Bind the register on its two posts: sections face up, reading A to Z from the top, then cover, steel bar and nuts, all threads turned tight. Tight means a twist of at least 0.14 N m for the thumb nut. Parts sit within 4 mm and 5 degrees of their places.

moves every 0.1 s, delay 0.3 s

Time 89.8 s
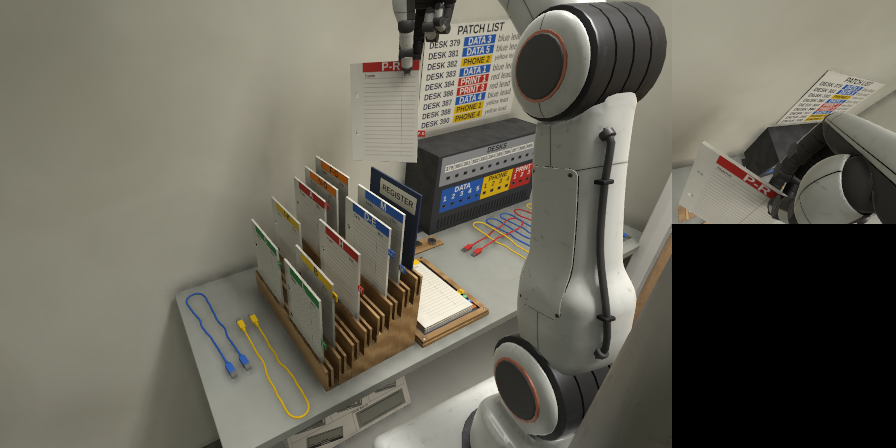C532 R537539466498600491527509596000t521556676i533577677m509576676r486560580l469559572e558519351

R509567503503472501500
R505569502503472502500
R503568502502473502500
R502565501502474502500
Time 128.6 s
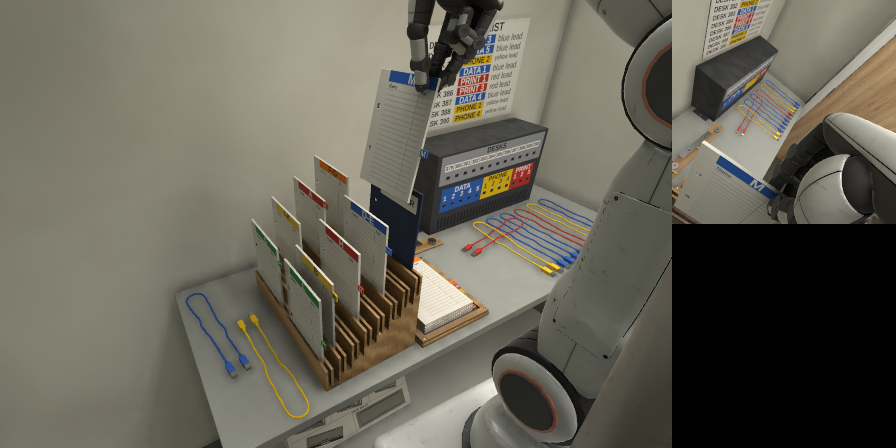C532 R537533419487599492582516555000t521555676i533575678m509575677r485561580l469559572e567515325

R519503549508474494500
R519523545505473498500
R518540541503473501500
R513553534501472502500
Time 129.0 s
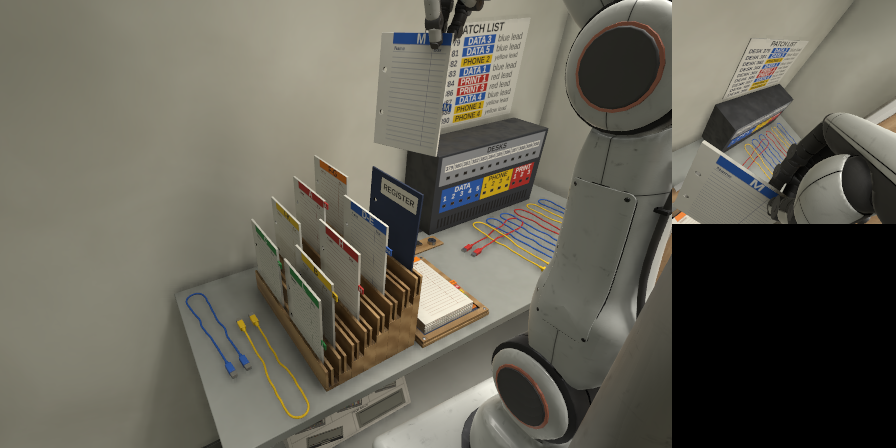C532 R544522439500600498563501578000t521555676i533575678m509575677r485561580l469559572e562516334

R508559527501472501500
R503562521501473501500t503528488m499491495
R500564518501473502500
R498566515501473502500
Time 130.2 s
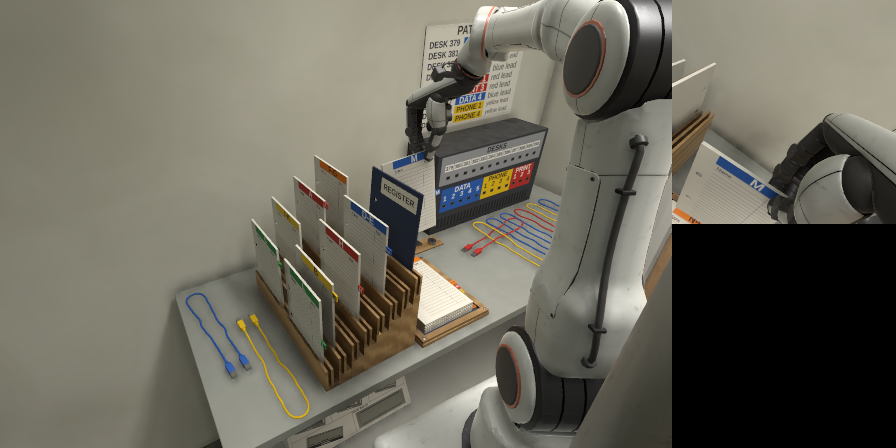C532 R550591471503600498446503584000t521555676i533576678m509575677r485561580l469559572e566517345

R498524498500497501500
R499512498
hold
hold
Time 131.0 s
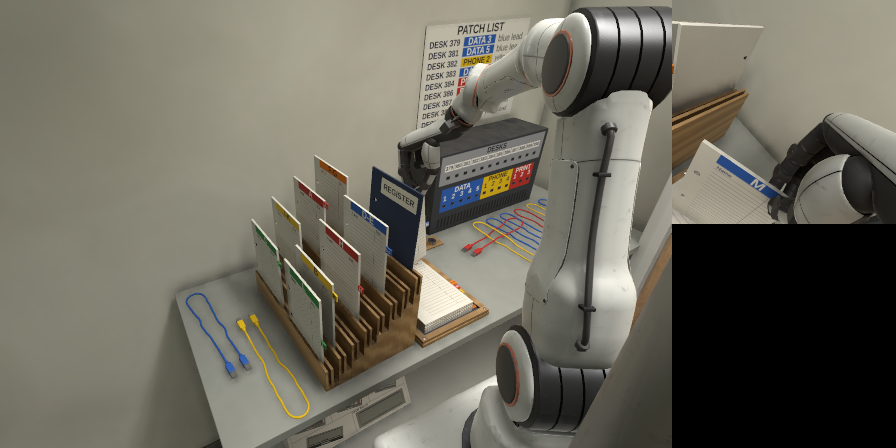C532 R548614474503600498430503571000t521555676i533576678m509576677r485561580l469559572e567520356

R506509504483503514500t500499500i500502500m500502500
R507512505479504518500t500498500i500502500m500502500
R508514505477504520500t500497500i500503500m500503500
R508516504477504520500t500498500m500503500r500500501l500500501
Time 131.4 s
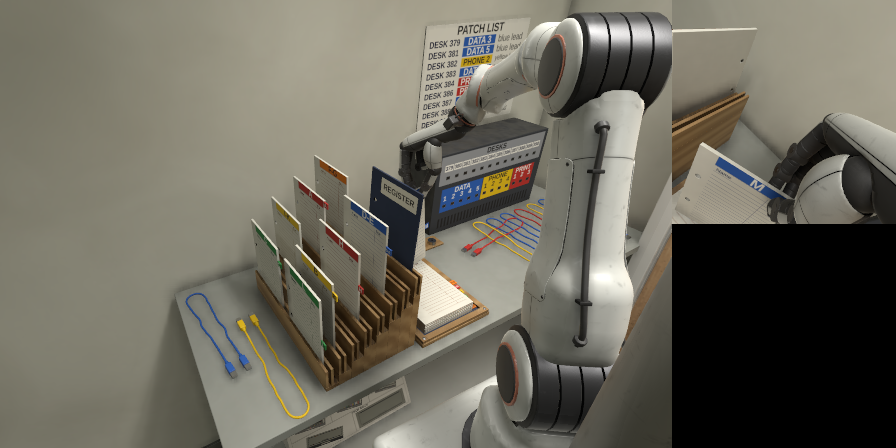C532 R549615474493599485431506572004t521553676i533578678m509577677r485561580l469559572e570524367

R508519503477504521500i500503500m500503500r500500504l500499502
R508520502478504522500r500500505
R508522501479504522500r500499503l500499502
R507524501479504523500r500499502l501500502
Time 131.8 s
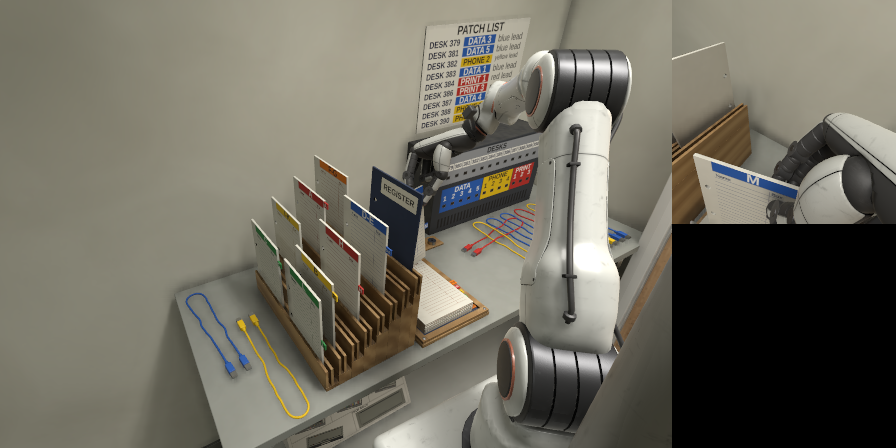C532 R550620474469586459432511573009t521550676i533580678m509580677r485561580l469559573e576535383

R507527500478504523500r500499502l501500502
R506528499479503522500t500502500i501498500m500499500r500497509l502497509
R504522498483503518500t500504500i501496500m500496500
R503517498488502514500i500496500l501499506
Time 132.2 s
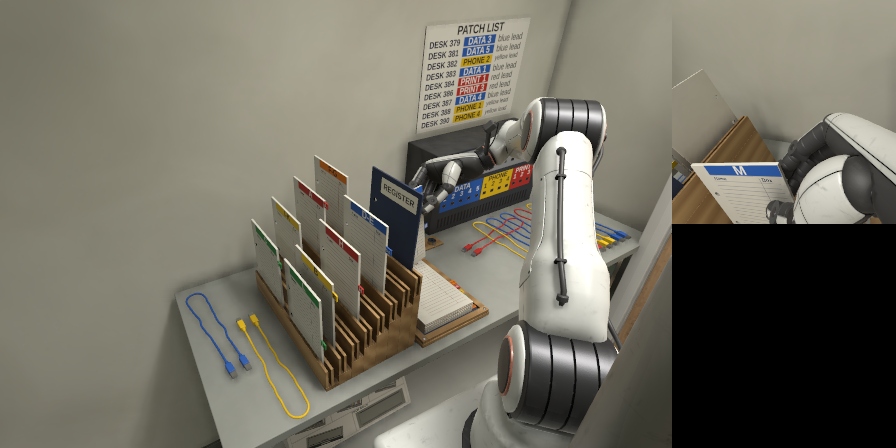C532 R552628475444554438432513572011t521550676i533582678m509582677r486560585l468558575e586556400

R501508499493501508500t500503500i500495500m500496500
Rt500503500i500495500m500496500
Rt500499500i499500500
R500497498500501499500t501505498i499498499m500499499
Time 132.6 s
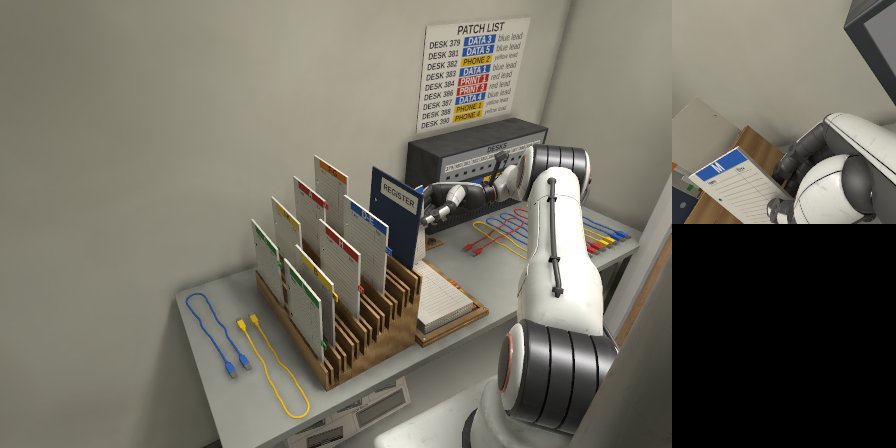C532 R554636474431520430431514571005t521553676i534579678m509579677r486557593l470555584e592576408

R503494498498501497500t502517494i498493497m499495497r500501496l500500497
R506491497495502495500t503526490i497487495m499491495r500500496l501500496
R510494494489503490500t503527489i497486494m499489494r500500496l501501496
R513499490484505485500t503526490r500500496l501501496
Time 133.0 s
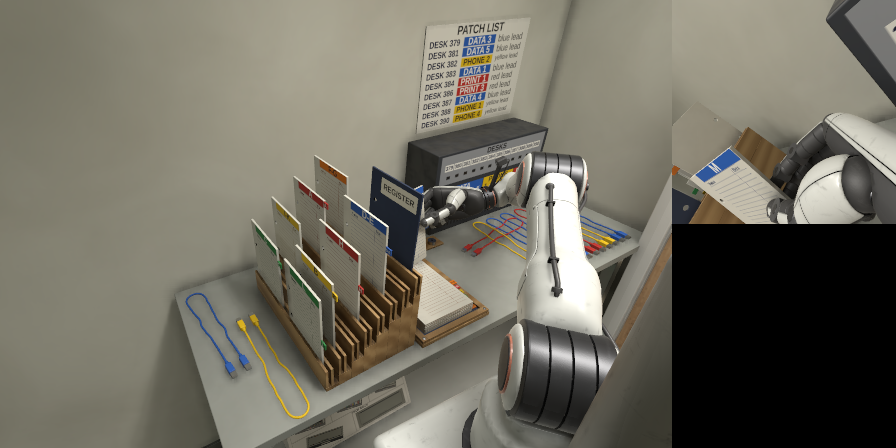C532 R554636474430517430432514572003t521553676i533578678m509576677r486557594l470556585e592578409

R514501488481506483500r500501496
R512503486479506482500i497487495r500501496l500501497
R511505485479506481500r500501496l500501497
R510506485479505481500
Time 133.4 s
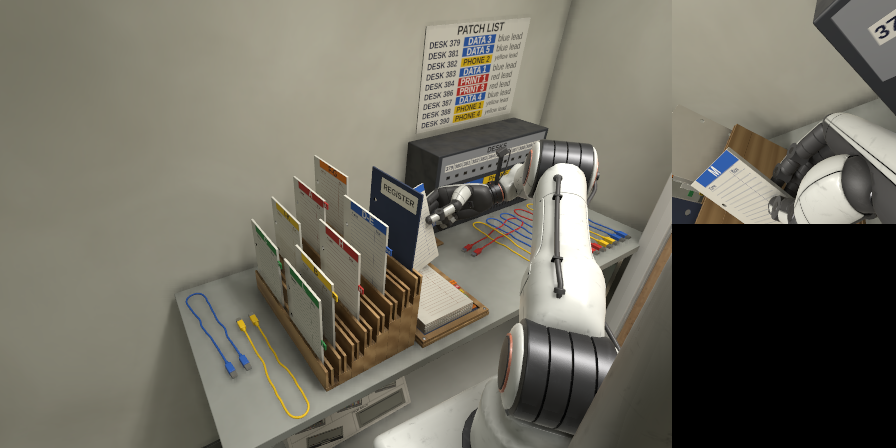C532 R558635472429516431439536571000t521556675i533576678m509576677r486557588l470556580e593571405

R509507485479505481500t503525490r500501496l500501497
R507508484479505481500
R507507483480505481500
R507508483479505481500r499502498l500501498
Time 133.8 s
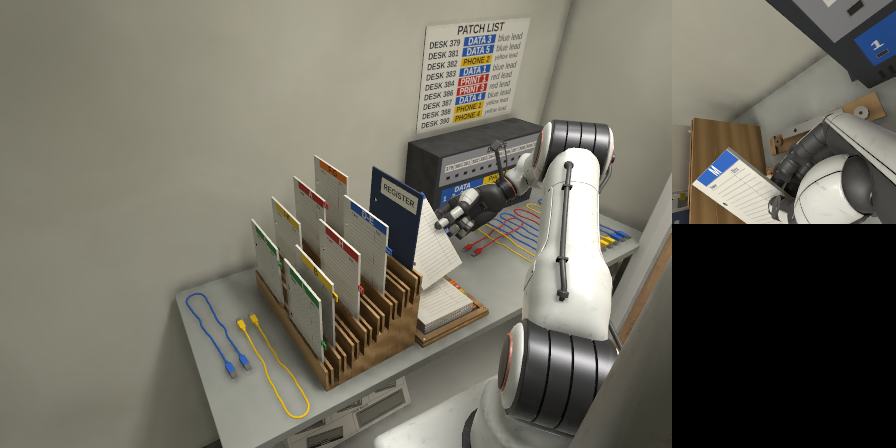C532 R563637467427515434461571559000t521556676i533577678m509576677r486558583l470558576e593561401

R507508484479505481500
R506508485480505482500
R505506487483504485500
R503504490487502490500
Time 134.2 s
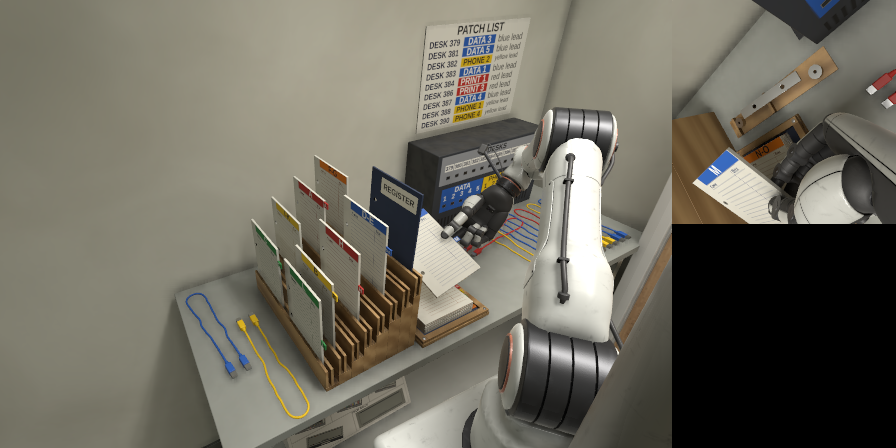C532 R567641460424516437491593534000t521556676i533577678m509576677r486559580l469559573e590556399

R501502494493500495500
hold
hold
hold
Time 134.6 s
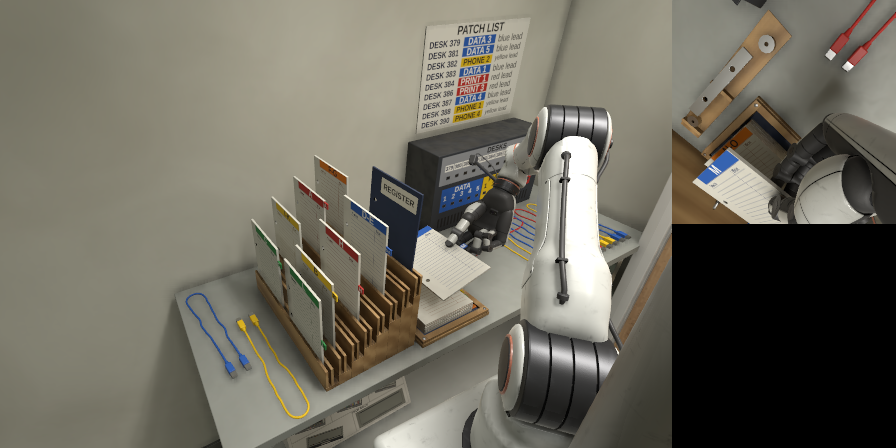C532 R570645455423518438515598510000t521556676i533577678m509577677r485560579l469560572e588556399

hold
R499498498
R498498497
hold
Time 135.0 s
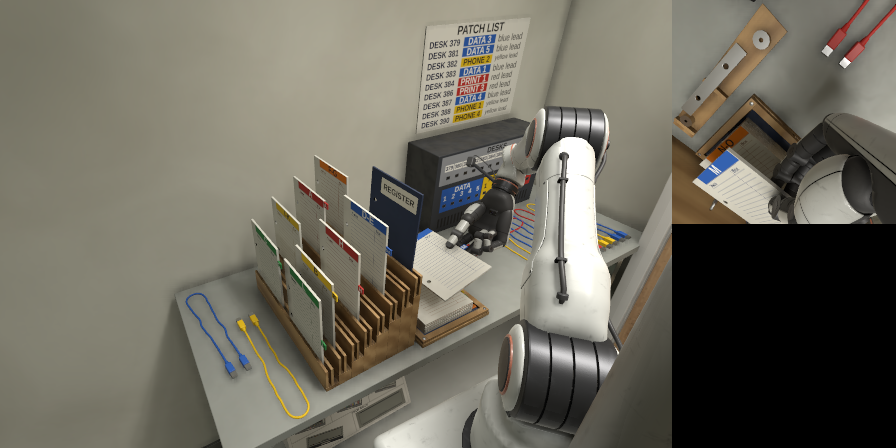C532 R570645455424518438516598508000t521556676i533577678m509577677r485560579l469560572e588556399

hold
hold
R498493497500502503500
R495490495499505505500
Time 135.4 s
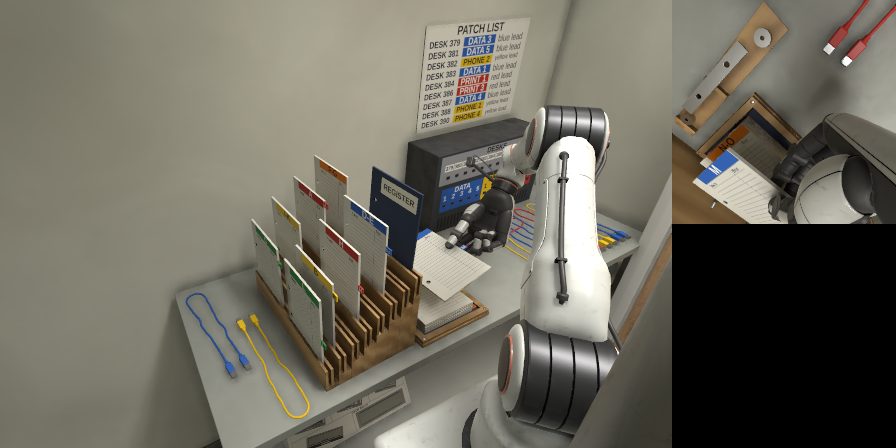C532 R569645454424517437516598508000t521556676i533577678m509577677r485560579l469560572e587556399

R489496492498504507500
R484505490496502509500
R486510492496501507500
R492512495498500504500
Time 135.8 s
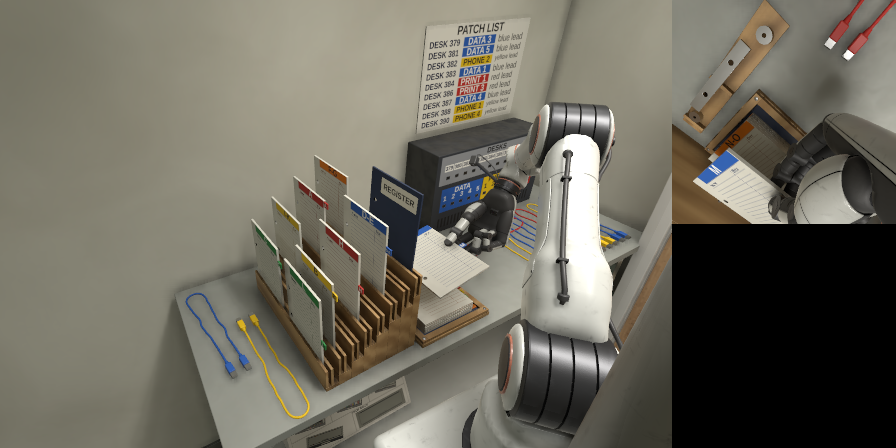C532 R568642453421513441512599507000t521556676i533577678m509577677r485560579l469560572e588554398

R497511497
R498510498
R499507498
R500506499
